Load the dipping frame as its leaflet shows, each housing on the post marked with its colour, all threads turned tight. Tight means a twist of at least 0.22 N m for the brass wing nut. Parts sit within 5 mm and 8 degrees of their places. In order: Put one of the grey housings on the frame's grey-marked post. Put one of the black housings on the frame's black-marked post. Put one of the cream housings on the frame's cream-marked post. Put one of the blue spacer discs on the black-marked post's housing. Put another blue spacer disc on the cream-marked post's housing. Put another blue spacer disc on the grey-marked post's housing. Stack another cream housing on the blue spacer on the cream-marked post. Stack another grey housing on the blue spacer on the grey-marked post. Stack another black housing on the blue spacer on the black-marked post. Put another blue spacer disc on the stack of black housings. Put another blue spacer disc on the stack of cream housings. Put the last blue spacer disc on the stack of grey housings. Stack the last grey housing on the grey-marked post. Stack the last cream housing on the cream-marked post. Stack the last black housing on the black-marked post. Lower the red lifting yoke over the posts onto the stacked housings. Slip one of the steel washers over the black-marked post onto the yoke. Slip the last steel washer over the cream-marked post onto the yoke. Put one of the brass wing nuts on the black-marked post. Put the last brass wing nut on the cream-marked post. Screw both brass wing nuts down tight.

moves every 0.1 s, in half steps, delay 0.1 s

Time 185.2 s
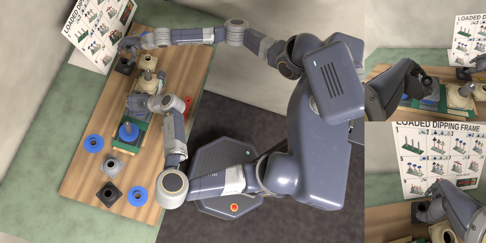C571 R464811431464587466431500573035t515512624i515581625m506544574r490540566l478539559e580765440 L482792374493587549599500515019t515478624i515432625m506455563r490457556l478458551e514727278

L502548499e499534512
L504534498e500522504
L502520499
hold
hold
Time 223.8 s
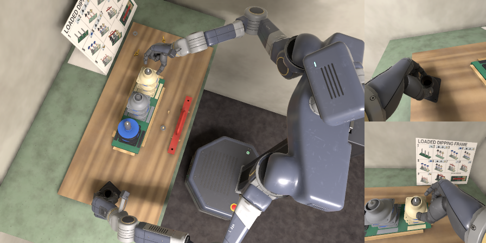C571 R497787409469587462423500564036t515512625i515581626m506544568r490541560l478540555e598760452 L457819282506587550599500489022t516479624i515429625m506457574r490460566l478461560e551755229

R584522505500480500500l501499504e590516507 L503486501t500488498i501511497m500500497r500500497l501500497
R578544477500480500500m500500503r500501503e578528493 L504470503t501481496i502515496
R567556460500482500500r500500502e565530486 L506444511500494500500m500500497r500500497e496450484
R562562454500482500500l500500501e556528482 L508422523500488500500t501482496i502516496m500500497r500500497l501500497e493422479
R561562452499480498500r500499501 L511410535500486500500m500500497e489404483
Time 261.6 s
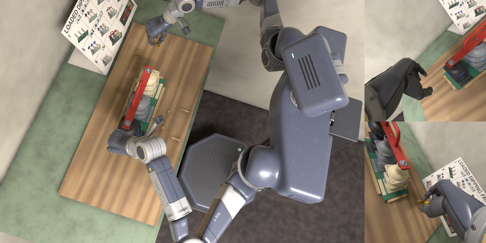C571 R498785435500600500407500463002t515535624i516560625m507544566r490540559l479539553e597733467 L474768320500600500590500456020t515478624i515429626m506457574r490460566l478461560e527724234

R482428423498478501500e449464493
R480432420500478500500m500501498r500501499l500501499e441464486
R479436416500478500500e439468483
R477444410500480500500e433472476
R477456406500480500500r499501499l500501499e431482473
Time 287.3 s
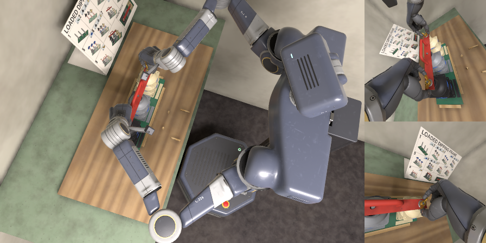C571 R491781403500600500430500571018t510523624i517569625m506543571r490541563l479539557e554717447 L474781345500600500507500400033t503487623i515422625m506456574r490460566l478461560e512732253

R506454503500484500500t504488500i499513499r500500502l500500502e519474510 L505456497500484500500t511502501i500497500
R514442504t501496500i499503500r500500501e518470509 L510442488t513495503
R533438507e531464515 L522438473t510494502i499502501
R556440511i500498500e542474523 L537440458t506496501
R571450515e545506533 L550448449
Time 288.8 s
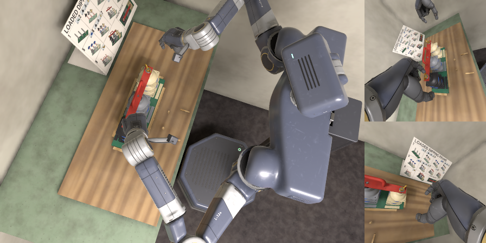C571 R512758408500600500423500564040t515509624i515584625m506543574r490540566l479539560e573712459 L489758329500600500516500401040t515491624i515415625m506456574r490460566l478461560e527720236

L502498499
hold
hold
hold
hold
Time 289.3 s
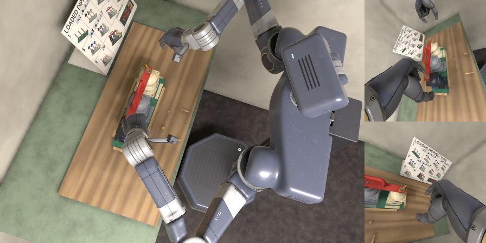C571 R512758408500600500423500564040t515509624i515584625m506543574r490540566l479539560e573712459 L489758329500600500516500401040t515491624i515415625m506456574r490460566l478461560e527720236

hold
hold
hold
hold
hold
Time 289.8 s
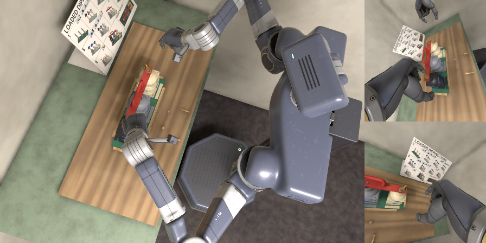C571 R512758408500600500423500564040t515509624i515584625m506543574r490540566l479539560e573712459 L489758329500600500516500401040t515491624i515415625m506456574r490460566l478461560e527720236

done
